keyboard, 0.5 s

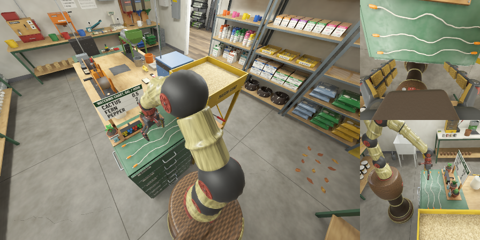R -171 712 492, 2 100 -1, 69 -1 73, 132. Base. Camera 907, 0 76 65, 100 0 0

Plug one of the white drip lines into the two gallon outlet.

> a117 f27 s2 q1
